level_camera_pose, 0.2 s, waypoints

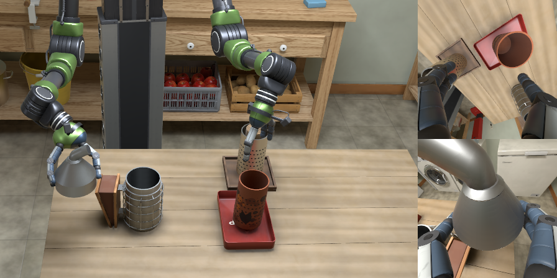R -273 1105 1228, 25 53 -81, -96 0 -29, 101, tips 0 -59 146, 12 59 147, -12 59 147. L 221 1087 1387, 0 100 0, -51 0 -86, 110, tips 0 64 145, 12 -63 147, -12 -63 147. Base. Camera 2220, 5 61 79, 100 -8 0
R432776557525553419404500471101t500500500i500500500m500500500 L555772597500600500449500414110t500500500i500500500m500500500 B500500500

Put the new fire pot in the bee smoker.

R432776557525553419404500471086t500528500i500475501m500474501 L557773615500600500469500405110
